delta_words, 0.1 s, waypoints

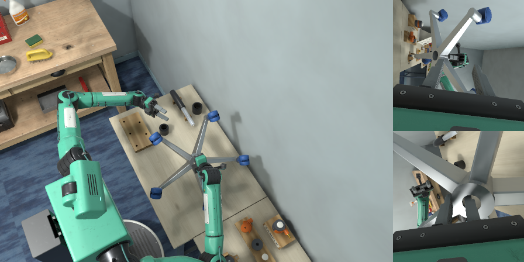R 48 1499 708, -34 61 72, 24 80 -56, 21. L -110 1505 961, 78 -15 -60, -12 -99 9, 52. Base. Camera 1781, 3 87 50, 100 -4 0

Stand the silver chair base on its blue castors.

R right 1 up 16 near 7 tipaway 8 tipleft 4 close 12 L up 1 near 2 tipaway 0 B500500500
